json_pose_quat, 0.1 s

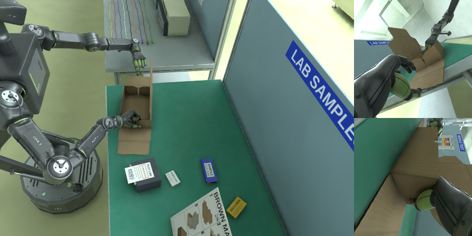R 542 -100 27, 76 -8 -64, 16 98 7, 0, tips 9 40 123, 24 50 126, 7 51 124, -10 43 56, -22 42 51. L 546 297 38, 12 -71 -70, -13 68 -72, 52, tips 15 -13 124, 24 -80 125, 6 -80 125, -10 -40 66, -22 -40 59. Base. Camera 531 -945 1117, 15 62 -77, 99 -12 10
{"right": {"position": [0.542, -0.100, 0.027], "rotation": [0.424, 0.088, 0.902, -0.001], "gripper": 0.000, "thumb": [0.009, 0.040, 0.123], "index": [0.024, 0.050, 0.126], "middle": [0.007, 0.051, 0.124], "ring": [-0.010, 0.043, 0.056], "little": [-0.022, 0.042, 0.051]}, "left": {"position": [0.546, 0.297, 0.038], "rotation": [0.032, -0.082, 0.917, -0.389], "gripper": 0.052, "thumb": [0.015, -0.013, 0.124], "index": [0.024, -0.080, 0.125], "middle": [0.006, -0.080, 0.125], "ring": [-0.010, -0.040, 0.066], "little": [-0.022, -0.040, 0.059]}, "base": [0.000, 0.000, 0.000]}

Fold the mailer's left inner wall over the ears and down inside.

{"right": {"position": [0.540, -0.101, 0.014], "rotation": [0.429, 0.085, 0.899, -0.008], "thumb": [0.021, 0.082, 0.098], "index": [0.017, 0.027, 0.114], "middle": [0.004, 0.034, 0.113], "little": [-0.021, 0.042, 0.050]}, "left": {"rotation": [0.031, -0.083, 0.917, -0.389], "middle": [0.006, -0.081, 0.125], "ring": [-0.010, -0.041, 0.065], "little": [-0.021, -0.040, 0.059]}, "base": [0.000, 0.000, 0.001]}
